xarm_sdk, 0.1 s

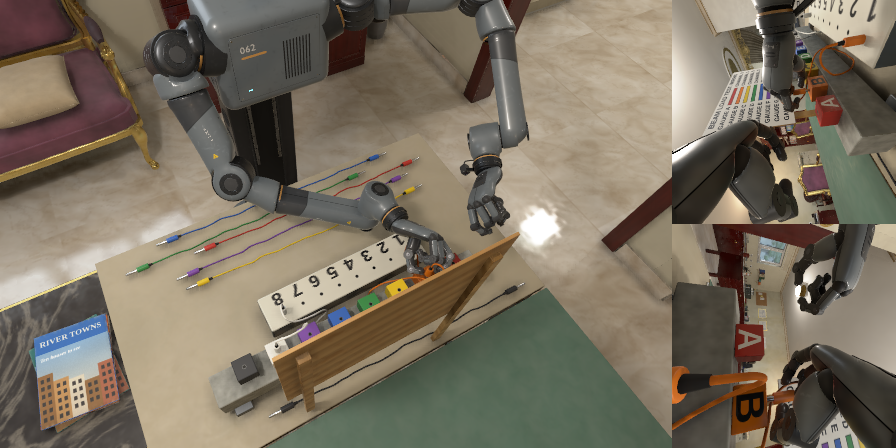R 677 111 993, 87 -34 -36, 49 69 54, 13, tips 17 26 107, 26 66 109, 6 43 74, -13 40 67. L 668 291 1042, 90 11 -43, -24 93 -27, 13, tips 17 -26 108, 26 -67 109, 6 -44 75, -13 -41 67. Base. Camera 931 -297 1896, -44 26 -86, 47 88 3
right.set_servo_cartesian([676.8, 110.7, 993.5, 123.8, 49.8, 96.1])
right.set_gripper_position(111)
right.move_thumb(17.2, 25.8, 107.4)
right.move_index(25.7, 66.4, 108.9)
right.move_middle(5.6, 43.5, 74.2)
right.move_ring(-13.1, 40.1, 66.5)
left.set_servo_cartesian([668.4, 291.2, 1041.8, -147.5, 59.7, -136.6])
left.set_gripper_position(113)
left.move_thumb(17.2, -26.0, 107.7)
left.move_index(25.8, -66.9, 108.8)
left.move_middle(5.6, -43.6, 74.8)
left.move_ring(-13.1, -40.6, 66.9)
base.move(0.0, 0.0, 0.0)

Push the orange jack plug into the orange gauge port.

right.set_servo_cartesian([676.6, 110.7, 995.4, 123.8, 49.8, 96.1])
right.set_gripper_position(109)
right.move_thumb(16.6, 25.4, 107.5)
right.move_index(25.8, 66.2, 108.9)
right.move_middle(5.6, 43.5, 74.4)
right.move_ring(-13.2, 40.1, 66.7)
left.set_servo_cartesian([668.4, 291.0, 1041.7, -147.5, 59.7, -136.6])
left.move_thumb(17.2, -25.4, 107.2)
left.move_index(25.6, -67.2, 108.6)
left.move_middle(5.6, -43.8, 74.1)
left.move_ring(-13.4, -40.7, 66.2)
